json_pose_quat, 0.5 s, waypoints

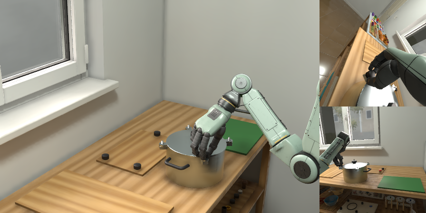R 446 138 939, 19 4 -98, 3 100 5, 24, tips 19 33 149, 31 76 150, 8 77 150, -13 48 79. Base. Camera -448 1210 1662, 67 -64 -37, -68 -73 2
{"arm": {"position": [0.446, 0.138, 0.939], "rotation": [0.094, 0.020, 0.995, 0.023], "gripper": 0.024, "thumb": [0.019, 0.033, 0.149], "index": [0.031, 0.076, 0.150], "middle": [0.008, 0.077, 0.150], "ring": [-0.013, 0.048, 0.079]}, "base": [0.000, 0.000, 0.000]}

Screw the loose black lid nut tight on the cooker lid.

{"arm": {"position": [0.446, 0.139, 0.939], "rotation": [0.069, 0.260, 0.963, 0.008], "gripper": 0.007, "thumb": [0.021, 0.044, 0.146], "index": [0.030, 0.070, 0.148], "middle": [0.008, 0.072, 0.148], "ring": [-0.013, 0.048, 0.075]}}
